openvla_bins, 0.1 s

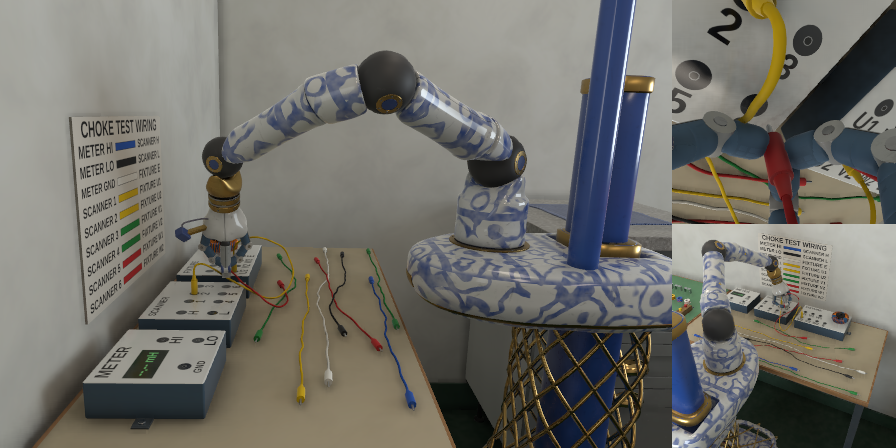R -228 92 1057, -9 85 52, -19 -53 83, 6, tips 0 -18 132, 6 5 131, -6 3 131. Base. Camera 1210, 3 -98 -21

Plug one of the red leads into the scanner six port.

128 128 128 128 128 128 0 128 128 128 128 128 128 128 128 128 128 128 128
